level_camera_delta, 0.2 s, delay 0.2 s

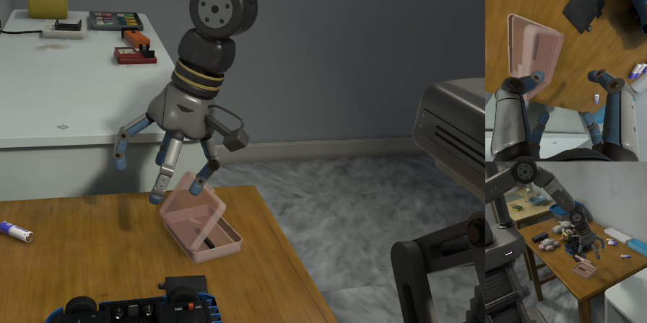R -82 322 605, -31 95 -2, -95 -31 -7, 86, tips 0 -50 123, 50 0 124, 0 50 123, -50 0 123. Camera 420, 4 44 90, 100 -8 0

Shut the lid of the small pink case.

R525527515500502494507t500496500i503500500m500504501r497500500
